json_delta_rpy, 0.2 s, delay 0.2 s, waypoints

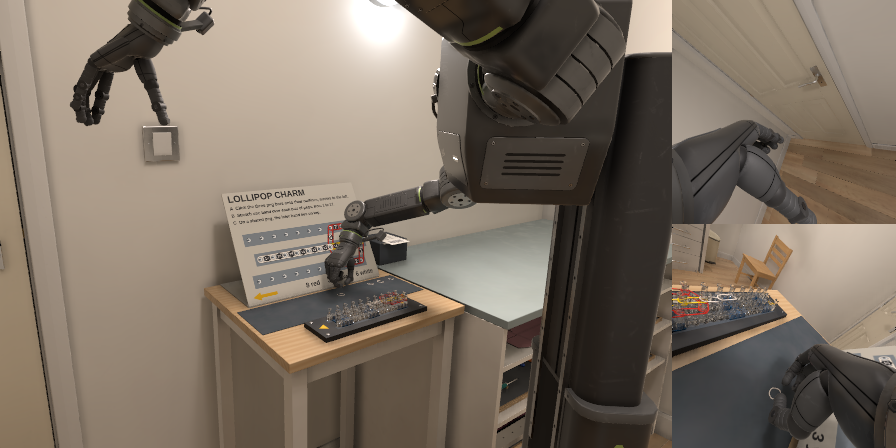R 305 -465 23, -5 4 -100, 60 80 0, 5, tips 15 26 90, 15 52 92, 5 36 63, -8 34 56, -18 33 50. L 569 70 461, 0 0 -100, -100 0 0, 81, tips 13 10 103, 18 -89 104, 3 -89 105, -11 -90 102, -24 -88 86. Base. Camera 238 682 466, 7 -97 -23, -100 -8 1

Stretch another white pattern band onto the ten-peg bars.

{"right": {"position": {"x": 2.5, "y": -3.2, "z": 3.7}, "rotation": {"roll": 0.2, "pitch": 0.0, "yaw": 17.0}, "thumb": {"thumb_x": 0.1, "thumb_y": 0.1, "thumb_z": 0.0}, "index": {"index_x": 0.0, "index_y": 0.1, "index_z": 0.0}, "middle": {"middle_x": 0.0, "middle_y": 0.0, "middle_z": 0.3}, "ring": {"ring_x": 0.1, "ring_y": 0.1, "ring_z": 0.4}, "little": {"little_x": 1.0, "little_y": 0.0, "little_z": 0.1}}, "left": {"position": {"x": -0.1, "y": 0.6, "z": 0.0}, "rotation": {"roll": -0.1, "pitch": 0.0, "yaw": 0.0}}, "base": {"forward": 0.1, "left": 0.0, "turn_left": 0.0}}
